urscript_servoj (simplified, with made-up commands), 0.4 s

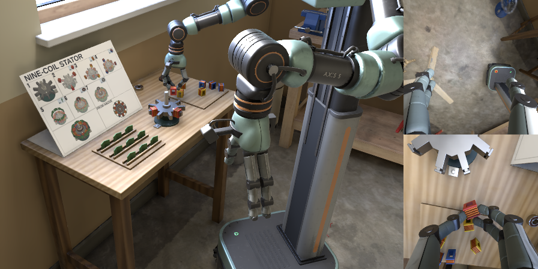R joints -10 29 82 31 -70 30, 357 -431 82, 4 0 -100, 83 -56 3, 15, tips 0 -16 145, 12 20 147, -12 10 144. L joints 18 55 85 53 -105 86, 464 546 376, 0 0 -100, 0 -100 0, 126, tips 0 75 145, 12 -74 147, -12 -74 147. Torso joints 945. Base. Camera 711 1053 835, -26 -80 -54, -96 29 4
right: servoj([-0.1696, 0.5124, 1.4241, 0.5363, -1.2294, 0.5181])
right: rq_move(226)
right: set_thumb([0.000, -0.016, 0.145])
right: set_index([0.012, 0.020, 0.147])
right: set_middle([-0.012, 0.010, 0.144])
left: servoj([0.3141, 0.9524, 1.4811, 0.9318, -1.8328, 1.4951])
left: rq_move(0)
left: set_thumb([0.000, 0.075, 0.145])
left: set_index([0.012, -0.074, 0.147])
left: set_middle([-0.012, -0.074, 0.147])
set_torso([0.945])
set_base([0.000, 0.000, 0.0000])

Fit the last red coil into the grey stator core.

right: servoj([-0.0930, 0.3982, 1.3813, 0.4169, -1.2490, 0.5693])
right: rq_move(255)
right: set_thumb([0.000, -0.010, 0.143])
right: set_index([0.012, 0.010, 0.144])
right: set_middle([-0.012, 0.011, 0.144])
left: servoj([0.3103, 0.9564, 1.4849, 0.9369, -1.8310, 1.4983])
set_base([0.000, 0.000, 0.0005])
